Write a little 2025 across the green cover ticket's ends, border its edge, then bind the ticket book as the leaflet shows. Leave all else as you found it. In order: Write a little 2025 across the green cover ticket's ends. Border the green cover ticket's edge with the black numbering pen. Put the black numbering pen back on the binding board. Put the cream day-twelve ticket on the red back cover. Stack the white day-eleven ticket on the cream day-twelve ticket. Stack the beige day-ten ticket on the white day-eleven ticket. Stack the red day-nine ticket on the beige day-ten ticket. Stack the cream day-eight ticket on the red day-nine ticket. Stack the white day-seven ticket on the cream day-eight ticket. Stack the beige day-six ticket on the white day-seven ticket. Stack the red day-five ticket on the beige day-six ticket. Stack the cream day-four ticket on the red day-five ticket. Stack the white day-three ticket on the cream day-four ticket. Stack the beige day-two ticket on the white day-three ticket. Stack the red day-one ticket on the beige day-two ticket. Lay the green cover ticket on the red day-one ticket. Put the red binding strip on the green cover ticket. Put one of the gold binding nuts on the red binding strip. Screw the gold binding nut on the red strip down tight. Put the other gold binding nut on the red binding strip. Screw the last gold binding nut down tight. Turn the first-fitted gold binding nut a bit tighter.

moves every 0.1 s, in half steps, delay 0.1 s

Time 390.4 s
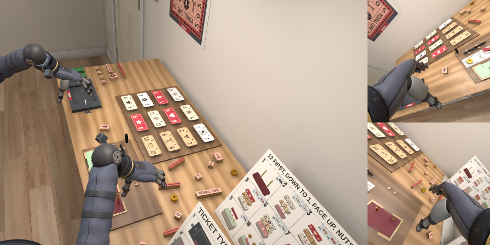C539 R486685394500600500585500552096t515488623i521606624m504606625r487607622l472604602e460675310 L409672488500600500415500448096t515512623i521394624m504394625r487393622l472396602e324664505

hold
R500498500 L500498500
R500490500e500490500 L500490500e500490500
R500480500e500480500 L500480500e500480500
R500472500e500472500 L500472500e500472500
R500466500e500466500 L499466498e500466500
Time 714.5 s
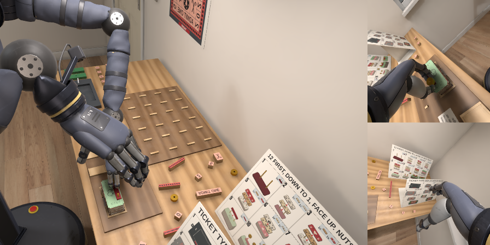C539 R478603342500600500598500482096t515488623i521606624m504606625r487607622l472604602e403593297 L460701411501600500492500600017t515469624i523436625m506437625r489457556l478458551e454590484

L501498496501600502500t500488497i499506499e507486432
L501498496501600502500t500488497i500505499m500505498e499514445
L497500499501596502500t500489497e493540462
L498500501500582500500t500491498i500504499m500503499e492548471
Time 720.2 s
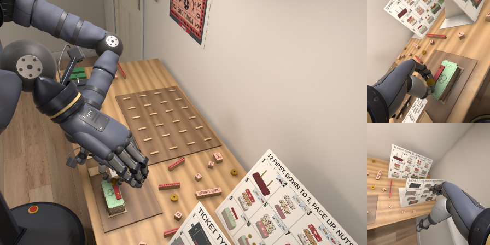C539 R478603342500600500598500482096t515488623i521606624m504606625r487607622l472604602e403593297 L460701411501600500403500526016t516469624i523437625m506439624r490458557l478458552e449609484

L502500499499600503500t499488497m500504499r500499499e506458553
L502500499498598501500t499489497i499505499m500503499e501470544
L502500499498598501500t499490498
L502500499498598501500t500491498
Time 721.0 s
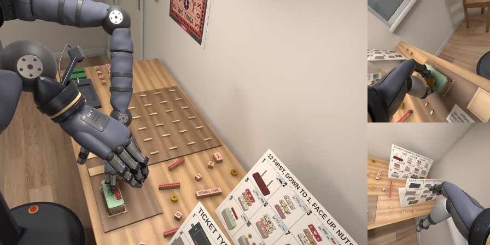C539 R478603342500600500598500482096t515488623i521606624m504606625r487607622l472604602e403593297 L460701411501600499520500598018t514470624i523437625m506438625r490458556l478458551e455588478

L501500497501598502500t500493498r500500501e495532457
L500500500501590502500t500491498i500504499m500502499e491548469
L500500500500574500500t500489498i499505499m500504499r499499500e491548474
L500500500502548499500t500489497i499506498l500500499e493532479
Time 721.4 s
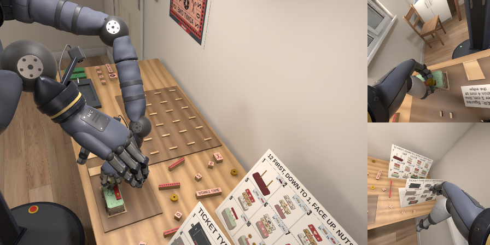C539 R478603342500600500598500482096t515488623i521606624m504606625r487607622l472604602e403593297 L460701411500600499577500564017t515469624i524436625m506438625r490457557l479458552e454596471

L499500498502520499500t500489497i499507498m500505498
Lt500493498i499506499m500504499r500500499
Lt500495498i500504499m500502499
Lt500495499r500500501l500501501
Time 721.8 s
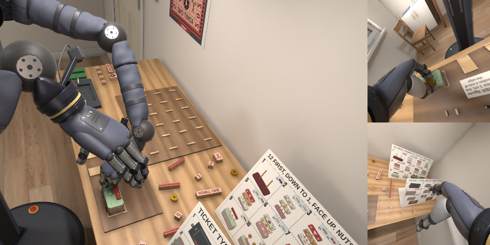C539 R478603342500600500598500482096t515488623i521606624m504606625r487607622l472604602e403593297 L460701411500600500582500557017t514470624i523437625m506438625r490457556l478458551e453598469

Lt500495499i500503499m500501500
L500502500500496500500t500498500i499501500r500500501
L500500500500492500500t499500500i499499500m500499500r500500499l500499499e499508515
L500500500500472500500t500501500i500498500m500498500e499508534
L501502502500448500500t500503500i500497500m500497500
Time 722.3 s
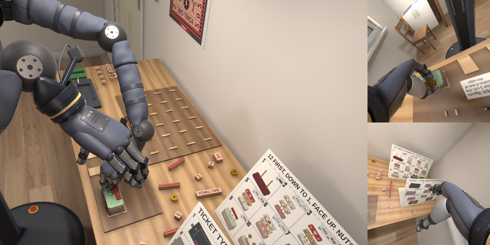C539 R478603342500600500598500482096t515488623i521606624m504606625r487607622l472604602e403593297 L460701410500600500579500562019t514471624i523436625m506438625r490457557l478458551e453599473

L501500502500424500500t500504500i500496500m500496500
L500500500498404501500t501505500i500495500m500495500r500501502l500500502
L498498501498392501500t501503500m500495500r500502506l501502505
L497498499498390501500r500501505l501503506
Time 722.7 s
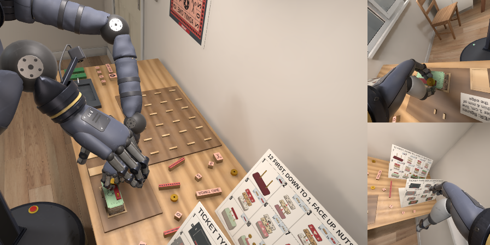C539 R478603342500600500598500482096t515488623i521606624m504606625r487607622l472604602e403593297 L460701411500600500528500596029t514476624i523431625m506433625r490458557l477458552e454593483

L499498498499390498500r500501503l501501503e508464482
L502500499499392498500r500500502l500500502e501498491
L501502504502392499500r500500502l500500502e488546521
L499502503502392499500r500500502e472592542
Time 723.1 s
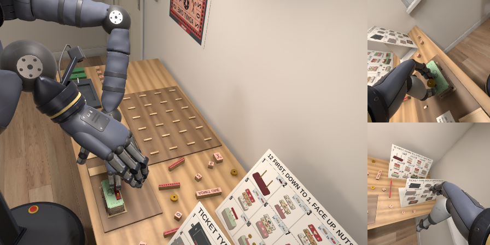C539 R478603342500600500598500482096t515488623i521606624m504606625r487607622l472604602e403593297 L461701410500600499448501586031t515476624i524430625m506430625r490459562l478460556e454593484

L496502506503392501500r500500502e463608528
L498502507503390501500r500500502l501500501
L499502503502390499500l501500501e474576456
L499502496502392499500
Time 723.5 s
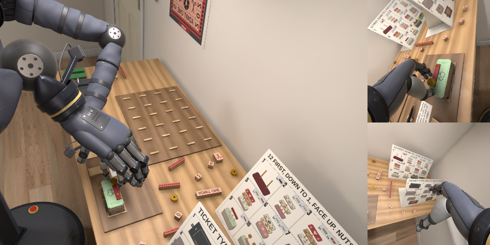C539 R478603343500600500598500482096t515488623i521606624m504606625r487607622l472604602e403593297 L460701412499600500402499519031t515476624i524430625m506430625r490459564l478460558e447613484

L500500494502392499500r500501501l500501501e473560431
L499502496500390500500
L497502499500390500500e468548429
L497502499502392499500e472532427
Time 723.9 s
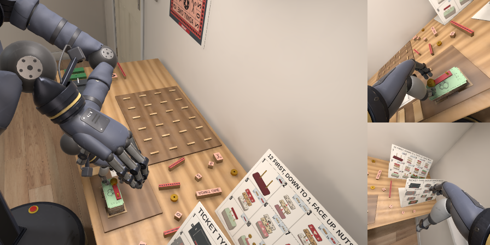C539 R478603342500600500598500482096t515488623i521606624m504606625r487607622l472604602e403593297 L460701411500600499419499441031t515476624i524430625m506430625r490460566l478461559e441625470

L499500496502406499500
L497500497501424502500e480516456
L497502499501454502500
L500500500
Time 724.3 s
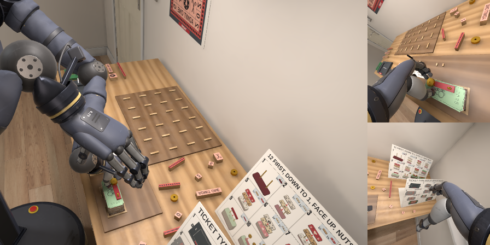C539 R478603342500600500598500482096t515488623i521606624m504606625r487607622l472604602e403593297 L460701411500600500471500404031t515476624i524430625m506430625r490460566l478461559e437629459

hold
hold
Lt500497500i500502500m500502500
Lt500495500i500504500m500504500
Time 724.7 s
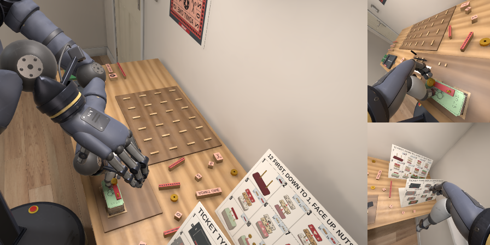C539 R478603342500600500598500482096t515488623i521606624m504606625r487607622l472604602e403593297 L460701411500600500474500403031t515476624i524430625m506430625r490460566l478461559e437629459

Lt500495500i500504500m500504500
Lt500496500i500504500m500504500
Lt500499500i500501500m501500500
Lt501490498i499504499m500504499r500500499l501499499
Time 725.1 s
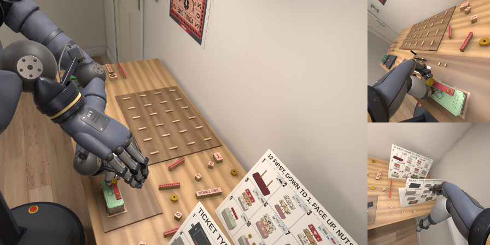C539 R478603342500600500598500482096t515488623i521606624m504606625r487607622l472604602e403593297 L460701411500600500474500404022t515472625i524435625m506435625r490460566l478461559e437629459

Lt502480494i499508498m500508497r500500497l501499497
Lt502477492i499510497m499510496
Lt502482493m500506497r500500497
L501500502500520500500t501483494i499511497m500507498r500500497l501500498
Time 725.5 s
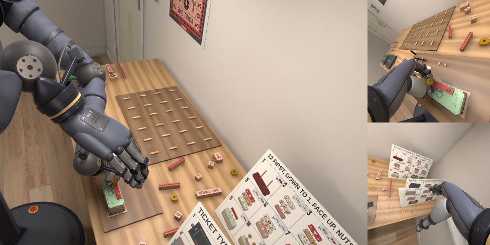C539 R478603342500600500598500482096t515488623i521606624m504606625r487607622l472604602e403593297 L460701411500600500474500404016t516467624i524435625m506438624r490460563l479460557e437629459

L501500502500546500500t501485495i498510497m500506498l501500498
L503498501499570498500r500500497l500500498
L503500501499588498500t501487496i498509498m500504499r500499497l500500498e530468549
L501500502500596500500t501488497i499508498l500500498
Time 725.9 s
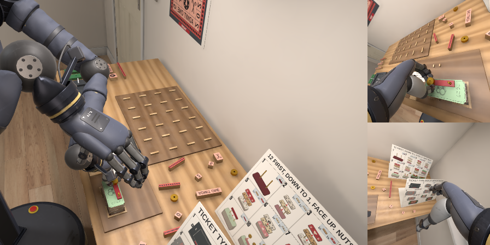C539 R478603342500600500598500482096t515488623i521606624m504606625r487607622l472604602e403593297 L460701411501600500431501428016t516468624i523436625m506438624r490460559l479460554e441625467

L500500500501598502500t500489497r500499497l500499498
L500500500499600503500t500490497i499507498m500503499l500499498e530450559
L502500499498600501500t500490497i499505498m500502499r500499498
L503500501500598500500t500491498i499504499m500501500l500499499e522444556
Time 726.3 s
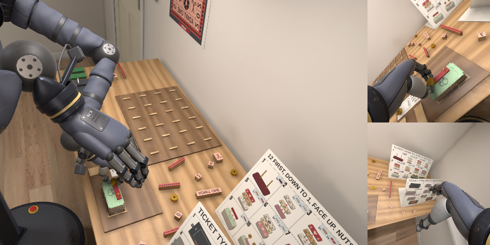C539 R478603342500600500598500482096t515488623i521606624m504606625r487607622l472604602e403593297 L460701411500600500400500495017t515469624i523436625m506438624r490459557l478459552e447615480

L502500499500598500500t501492498r500499499e520440550
L502500499498598501500i499505499r499498499
L502500499498598501500e508456546
L502500499499600503500t500492498e506460534
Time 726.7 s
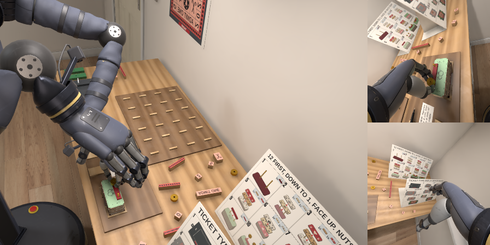C539 R478603342500600500598500482096t515488623i521606624m504606625r487607622l472604602e403593297 L460701411500600501423500564017t516469624i523436625m506438625r490457556l478459551e450603490

L502500499499600503500t500493498m500501499
L499500498498598501500
L501500497498598501500
L501500497500598500500t500492498
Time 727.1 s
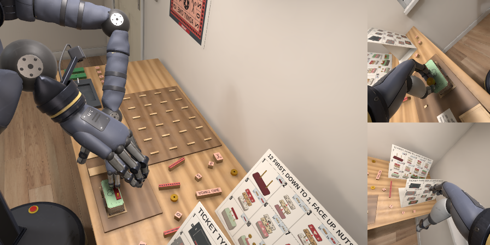C539 R478603342500600500598500482096t515488623i521606624m504606625r487607622l472604602e403593297 L460701411500600500488500599017t516469624i523435625m506438624r490457556l478458551e454591484

L501498497500598500500t500491497i500506498m500502499e511478424
L501498496501598502500e501510444
L499498498501598502500t500490497i499507498m500503499e495538462
L500500500501586502500t500488497e490546472
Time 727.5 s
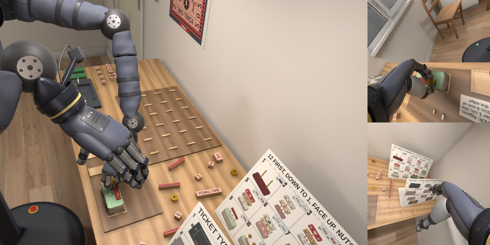C539 R478603342500600500598500482096t515488623i521606624m504606625r487607622l472604602e403593297 L460701411500600499559500581017t516469624i524436625m506438624r490457556l478458551e455592472

L500500500503568501500t499487497i499508498m500504499e489544474
L499500498502540499500i499508498
L497500499500514500500t499489497
Lt499491497i499506498m500503499
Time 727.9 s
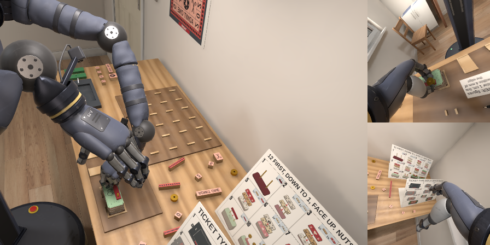C539 R478603342500600500598500482096t515488623i521606624m504606625r487607622l472604602e403593297 L460701411500600500582500557016t516468624i524436625m506438624r490457556l478458551e453598469

Lt499493498i499505499m501502500
Lt499494498i499504499m501501500
Lt499494499r500500501
Lt499496499i499502499m500501500
Lt500499500i500501500m499500500r500500499
Lt500501500i500499500m500499500r500500499
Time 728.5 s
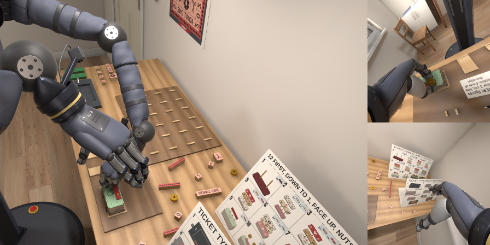C539 R478603342500600500598500482096t515488623i521606624m504606625r487607622l472604602e403593297 L460701411500600500582500557018t516470625i524436625m506438625r490457556l478458551e453598469

L500500500t500502500i500497500m500497500
Lt500503500i500496500m500496500
Lt500506500i500493500m500493500r500501501l500501501
Lt500507500m500493500r500503503l501502503
Lr500502506l501502506
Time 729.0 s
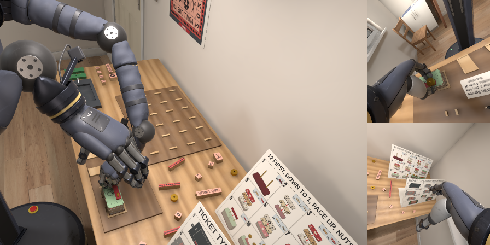C539 R478603342500600500598500482096t515488623i521606624m504606625r487607622l472604602e403593297 L460701411500600500582500557029t516475625i524430625m506432625r490458556l478459552e453598469

Lr500501504l500500504
Ll500500502
Lr500500502l500500502
Lt499500500
Lr500500502
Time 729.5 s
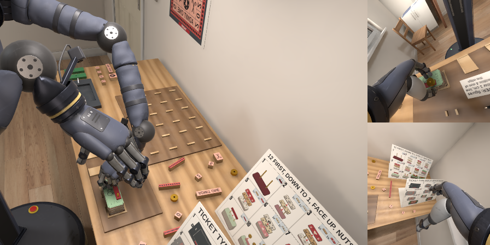C539 R478603342500600500598500482096t515488623i521606624m504606625r487607622l472604602e403593297 L460701411500600500582500557035t515479625i524428625m506428625r490459563l478461558e453598469

Lr500500502l501500502
Lr500500502
L500494500500496500500r500500502e500500513
L500484500500484500500r500500502e503496531
L499474503500470500500e504486547
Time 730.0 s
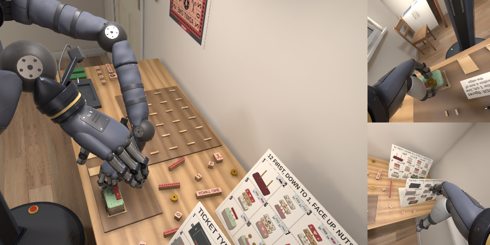C539 R478603342500600500598500482096t515488623i521606624m504606625r487607622l472604602e403593297 L460700411500600500579500561035t515479625i524428625m506428625r490459565l479461559e454598472

L501460502500456500500e504474560
L498458505500442500500e504462564
L495470517500426500500
L489486529500414500500
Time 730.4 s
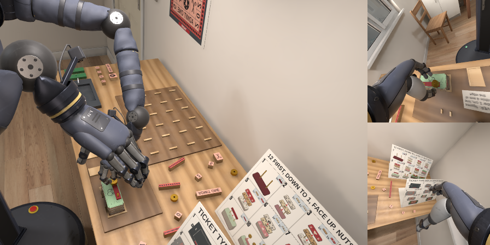C539 R478603342500600500598500482096t515488623i521606624m504606625r487607622l472604602e403593297 L460692412500600501546499589035t515479625i524428625m506428625r490459566l479461559e454589485

L487496536498406501500
L487498541498408501500
L485498552500422500500e494468532
L484500561499434498500e484498561
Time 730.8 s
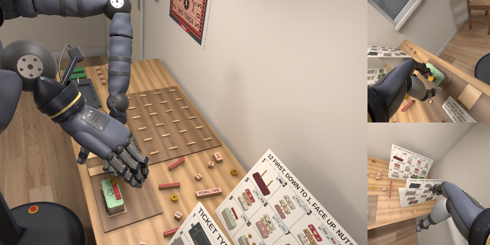C539 R478603342500600500598500482096t515488623i521606624m504606625r487607622l472604602e403593297 L457691421499600499482501598035t515479625i524428625m506428625r490459566l479461559e454579493

L476504583502444499500e468518594
L471502597500452500500e448530621
L467500605500456500500e423540636
L466500606500456500500e404542634
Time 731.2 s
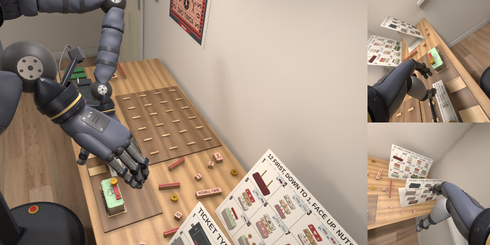C539 R478603342500600500598500482096t515488623i521606624m504606625r487607622l472604602e403593297 L450692441499600499445500584035t515479625i524428625m506428625r490459566l479461559e442586518

L468506601502458499500e392542619
L471514591502462499500e392540596
L481534566500472500500e422540555
L492556537500484500500e467542514
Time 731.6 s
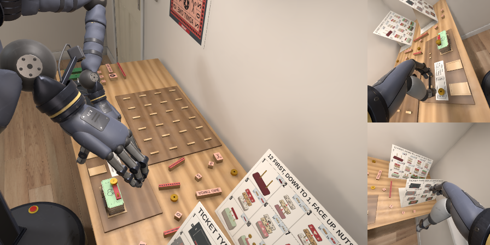C539 R478603342500600500598500482096t515488623i521606624m504606625r487607622l472604602e403593297 L444695461500600500424500565035t515479625i524428625m506428625r490459566l479461559e421595538

L498560513e497538491
L500552500e507534483
L499532498
hold
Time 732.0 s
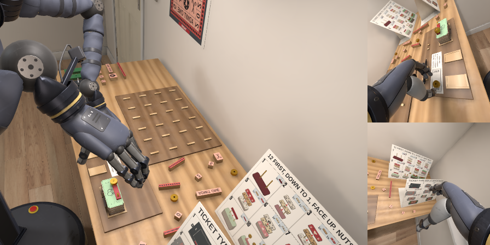C539 R478603342500600500598500482096t515488623i521606624m504606625r487607622l472604602e403593297 L444706462499600500423499563035t515479625i524428625m506428625r490459566l479461559e421601536

hold
hold
hold
hold
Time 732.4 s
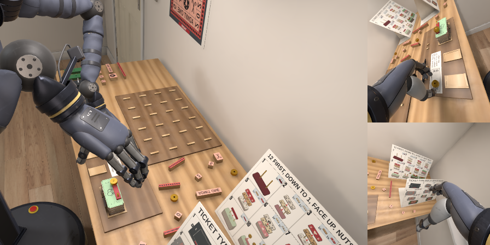C539 R478603342500600500598500482096t515488623i521606624m504606625r487607622l472604602e403593297 L444706462500600500423500563035t515479625i524428625m506428625r490459566l479461559e421601535

L500500500
hold
hold
L500516500
L502530499
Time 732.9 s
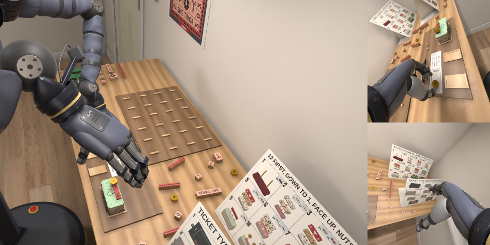C539 R478603342500600500598500482096t515488623i521606624m504606625r487607622l472604602e403593297 L444707462500600500423500563035t515479625i524428625m506428625r490459566l479461559e421602535

L499534498
L500528500
L500516500
hold
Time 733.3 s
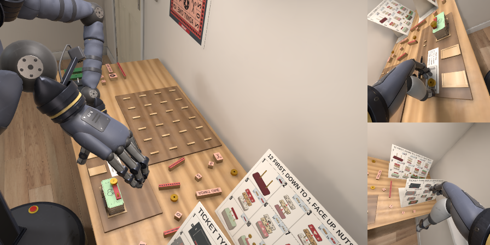C539 R478603342500600500598500482096t515488623i521606624m504606625r487607622l472604602e403593297 L444713462499600500423500564035t515479625i524428625m506428625r490459566l479461559e421607533

L500500500
hold
Lt500495500i500504500m500504500
Lt500494500i500505500
Lm500504500
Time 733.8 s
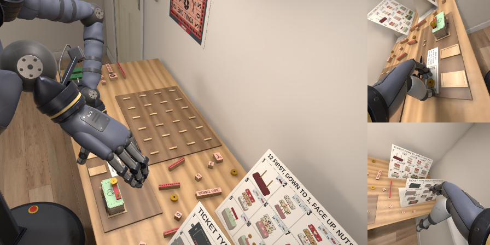C539 R478603342500600500598500482096t515488623i521606624m504606625r487607622l472604602e403593297 L444713462500600500423500563029t515475625i524431625m506431625r490459566l479461559e421607533

Lt500495500i500505500m500504500
Lt500496500i500505500m500504500
Lm500504500
Lt501495499m500501500
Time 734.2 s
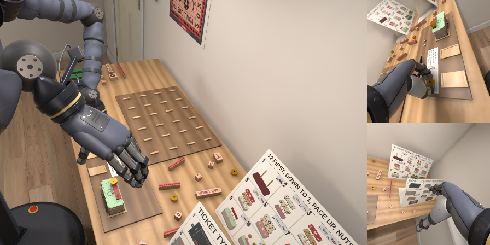C539 R478603342500600500598500482096t515488623i521606624m504606625r487607622l472604602e403593297 L444713462500600500423500563020t515471625i524436625m506435625r490459566l479461559e421607533

Lt501489497i499504499m500503499r500500497l500500498
Lt502485495i499506498m500505498
Lt501488496m500504498r500500497l501500497
Lt501490497i499508498m500505498r500500497
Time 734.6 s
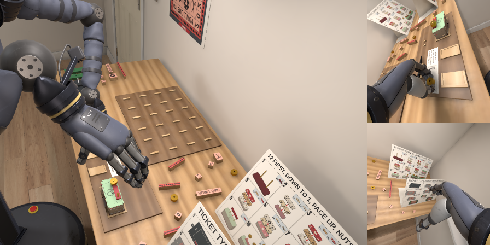C539 R478603342500600500598500482096t515488623i521606624m504606625r487607622l472604602e403593297 L444713462500600500423500563017t515468624i524435626m506436625r490459563l479461557e421607533

Ll501499498
Lr500500497l500500498
L500496500r500500497l500500498
L500480500
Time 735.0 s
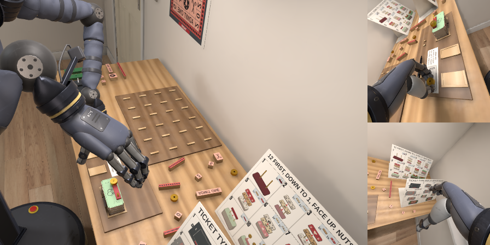C539 R478603342500600500598500482096t515488623i521606624m504606625r487607622l472604602e403593297 L444713462500600500423500563017t515468624i524436626m506436625r490460560l479460555e421606533

L500458500t501491498i499507498m500504499r500499497l500499498
L500430500i499506498l500499498e497452522
L501412496500496500500t501492498r500499498l500499498e496442525
L504410482500482500500m500503499r500499498e499456515
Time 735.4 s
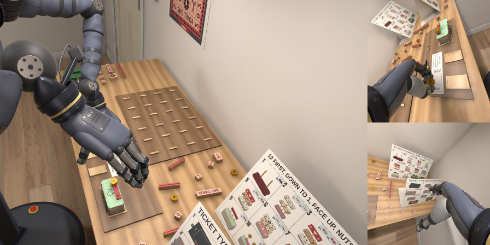C539 R478603342500600500598500482096t515488623i521606624m504606625r487607622l472604602e403593297 L444699462500600500422500562017t515469624i524437625m506437625r490459557l478459552e420597538

L508420468500468500500t501493498i499504499m500502499l500499499e513480495
L516452450500450500500r499499499e538518465
L523484434500436500500e562552429
L524500425500430500500r500499500e568570406
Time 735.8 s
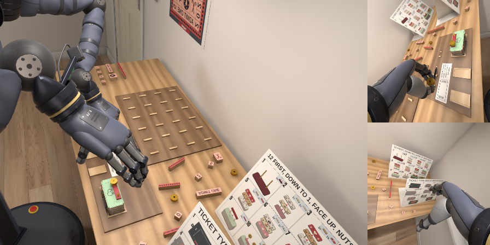C539 R478603342500600500598500482096t515488623i521606624m504606625r487607622l472604602e403593297 L447688452500600500405500531018t515469624i524436625m506437625r490458556l478458551e427600531

L524502425500428500500e560574394
L522502426500428500500t501492498i499505498e549572387
L521500427500428500500m500503499e537568383
L521500427500428500500e523564379
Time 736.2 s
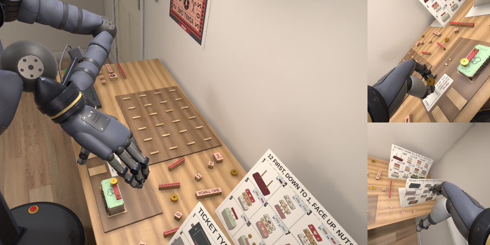C539 R478603342500600500598500482096t515488623i521606624m504606625r487607622l472604602e403593297 L453688436500600499402500478018t515469624i524436625m506437625r490457556l478458551e438615507

L522500426502428499500t501491498i499506499e512558379
L522500426502428499500t501489498m500504499e504552380
L522500426500428500500t501489497i499507498e496544382
L523500428500430500500t501490497i499507498e489534385
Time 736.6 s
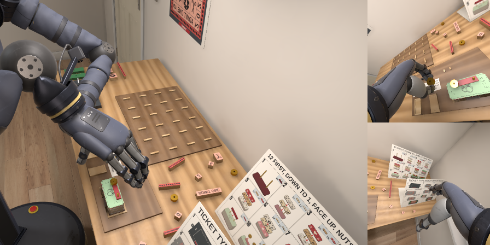C539 R478603342500600500598500482096t515488623i521606624m504606625r487607622l472604602e403593297 L458688420500600500428500430017t515469624i524436626m506437625r490457556l478458551e439626482

L520500431500432500500t500493498i499505499m500503499e496510387
L517502441500440500500t500495499i499504499m500502499e502490399
L517506452499452498500m500501499r500500501l501500501e499486415
L510520469499468498500t500496499i500503499e492496443
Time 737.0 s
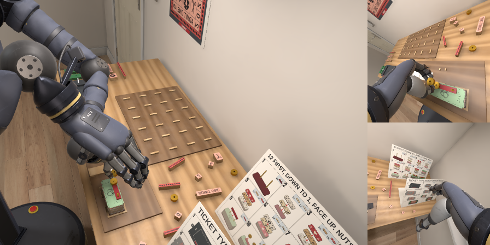C539 R478603342500600500598500482096t515488623i521606624m504606625r487607622l472604602e403593297 L462689407500600500467500406018t515470625i524436625m506437625r490457556l478458551e439626460

L505528485500484500500m500501500r500501502l501501502
L503520497m500501500r500501502l500501502
Lt501495499
Li499504499
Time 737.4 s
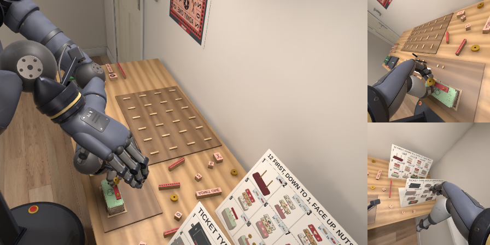C539 R478603342500600500598500482096t515488623i521606624m504606625r487607622l472604602e403593297 L463693405500600500473500404018t515470624i524436625m506436625r490458559l478459554e437627455

L498500501
hold
hold
hold
L505502483
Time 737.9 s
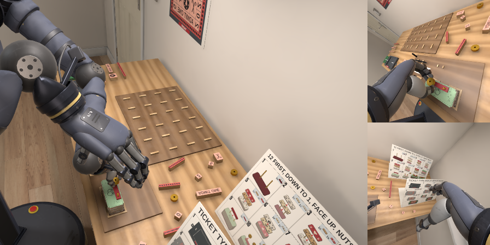C539 R478603342500600500598500482096t515488623i521606624m504606625r487607622l472604602e403593297 L463693405500600500473500404018t515470624i524436625m506436625r490458559l478459554e437627455

L512504468
L513506464
L510510469
L504512482
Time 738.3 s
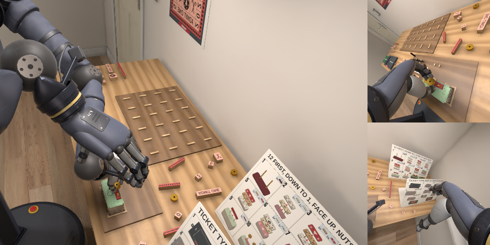C539 R478603342500600500598500482096t515488623i521606624m504606625r487607622l472604602e403593297 L465694399500600500473500404018t515470624i524436625m506436625r490458559l478459554e435626446

L501514496
L501514502
L501510502
L500506500
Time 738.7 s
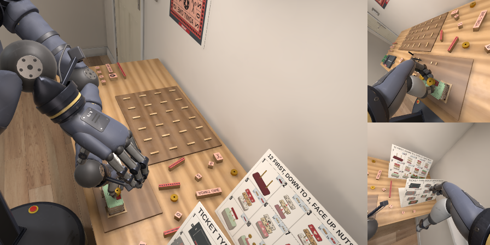C539 R478603342500600500598500482096t515488623i521606624m504606625r487607622l472604602e403593297 L465697398500600500473500404018t515470624i524436625m506436625r490458559l478459554e434626445

hold
hold
hold
hold
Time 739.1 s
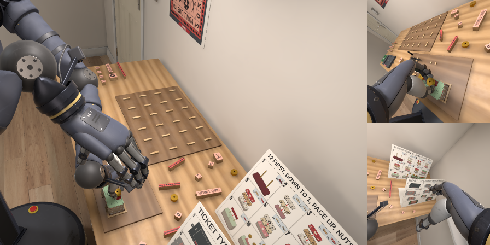C539 R478603342500600500598500482096t515488623i521606624m504606625r487607622l472604602e403593297 L465698398500600500473500404018t515470624i524436625m506436625r490458559l478459554e434626445

L498510501500498500500
L498518501
L498512501
hold
